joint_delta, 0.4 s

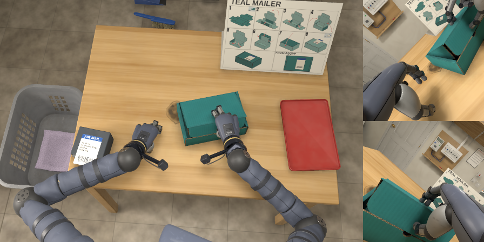R joints 32 30 -46 113 1 -59 46, 595 -82 860, 48 12 -87, 84 21 49, 44, tips 15 18 124, 24 77 125, 6 78 125, -10 41 60, -22 40 55. L joints 53 51 -67 124 30 -67 56, 517 141 856, 17 -5 -98, -94 28 -18, 54, tips 15 -12 124, 24 -81 125, 7 -81 125, -10 -40 66, -22 -39 60. Torso joints 627. Base. Camera 55 11 2124, 39 3 -92, 5 -100 -1

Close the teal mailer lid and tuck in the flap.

R447494512491397580539482t501508500i499497499m500498500r500501499l500500500 L500500500499501501499501t500499500i500500500m500500500r500500500l500500500 B500500500
